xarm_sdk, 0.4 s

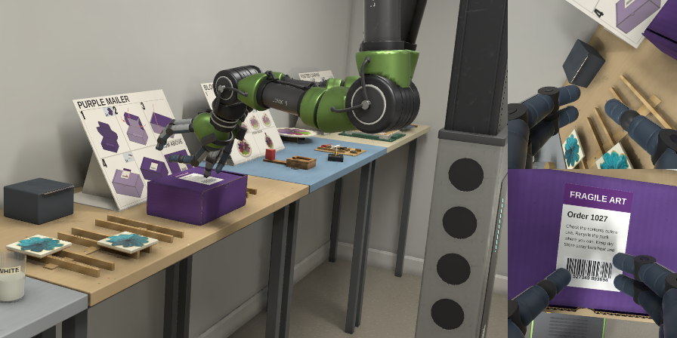R 527 -78 115, 34 0 -94, 19 -98 7, 40, tips 0 -29 146, 12 27 147, -12 28 147. L 522 133 193, 88 7 -48, -40 -45 -80, 23, tips 0 21 145, 12 -20 146, -12 -20 147. Base. Camera -290 1416 491, 41 -88 -21, -90 -44 6
right.set_servo_cartesian([526.7, -77.8, 115.4, 176.0, -19.4, 12.6])
right.set_gripper_position(269)
right.move_thumb(0.0, -29.4, 145.8)
right.move_index(11.5, 27.5, 146.8)
right.move_middle(-11.5, 27.7, 146.8)
left.set_servo_cartesian([522.1, 133.3, 192.9, -120.9, -21.6, -72.8])
left.set_gripper_position(158)
left.move_thumb(0.0, 20.6, 144.9)
left.move_index(11.5, -19.7, 146.1)
left.move_middle(-11.5, -20.3, 146.9)
base.move(0.0, 0.0, 0.0)

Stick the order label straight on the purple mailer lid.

right.set_servo_cartesian([506.0, -165.8, 162.6, 178.4, -23.7, 7.4])
right.set_gripper_position(270)
right.move_thumb(0.0, -29.4, 145.9)
right.move_index(11.5, 27.4, 146.9)
right.move_middle(-11.5, 28.1, 147.1)
left.set_servo_cartesian([520.7, 133.4, 193.4, -120.9, -21.6, -72.8])
left.set_gripper_position(159)
left.move_thumb(0.0, 20.3, 145.1)
left.move_index(11.5, -19.4, 146.2)
left.move_middle(-11.5, -20.2, 147.0)
base.move(0.0, -0.1, 0.0)
